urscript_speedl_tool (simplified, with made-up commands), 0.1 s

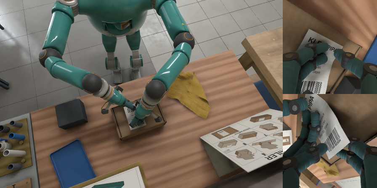R -36 744 223, 57 81 -13, -64 54 55, 14, tips 0 -13 144, 12 20 148, -12 17 147. L -16 764 153, -31 89 -33, -58 -45 -68, 9, tips 0 15 145, 12 -10 145, -12 -11 146. Base. Camera 1646, 1 93 36, 100 -1 0

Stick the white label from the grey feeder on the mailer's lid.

right: speedl(in_tool([-0.006, 0.014, -0.007, 0.00, 0.00, 0.00]), a=5)
right: rq_move(199)
right: set_thumb([0.000, 0.000, 0.000])
right: set_index([0.000, -0.011, -0.003])
right: set_middle([0.000, 0.010, -0.004])
left: speedl(in_tool([-0.001, -0.002, 0.004, 0.00, 0.00, 0.00]), a=5)
left: rq_move(207)
left: set_thumb([0.000, 0.000, 0.000])
left: set_index([0.000, -0.011, 0.000])
left: set_middle([0.000, -0.011, 0.009])
set_base([0.000, 0.000, 0.00])
